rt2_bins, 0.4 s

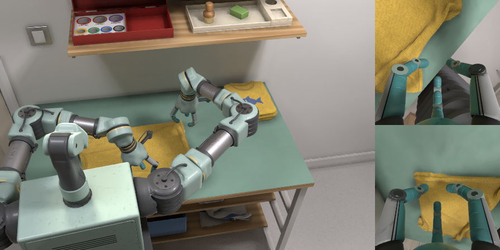R 549 -405 895, 17 3 -98, -84 52 -13, 42, tips 0 -29 147, 25 14 147, -26 14 147. L 312 -196 901, -2 -29 -96, -40 -88 28, 42, tips 0 29 146, 25 -15 147, -25 -15 147. Base. Camera -563 -117 1993, 69 -19 -70, -25 -97 1

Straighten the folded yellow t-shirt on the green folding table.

0 83 132 125 125 138 140 180 128 128 128 128 128 128 128 128 128 126 164 123 145 123 109 179 128 128 128 128 128 128 128 128 128 128 128 128
